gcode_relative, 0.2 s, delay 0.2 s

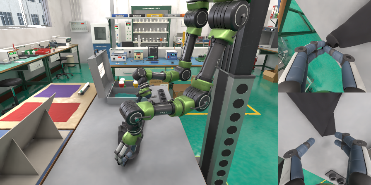R 433 -10 93, 10 4 -99, 75 -66 5, 52, tips 0 -35 146, 12 34 147, -12 34 147. L 532 461 92, 39 24 -89, -63 -63 -45, 0, tips 0 5 141, 12 -7 144, -12 -6 144. Base. Camera 457 1003 634, 1 -92 -39, -100 0 -1

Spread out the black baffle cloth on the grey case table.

T1 G91 G1 X5.2 Y-2.0 Z-3.0 A0.2 B1.0 C-13.1 S37.5
T1 M100 (thumb) 0.0 6.3 -0.9
T1 M100 (index) 0.0 -5.1 -0.9
T1 M100 (middle) 0.0 -5.0 -0.9
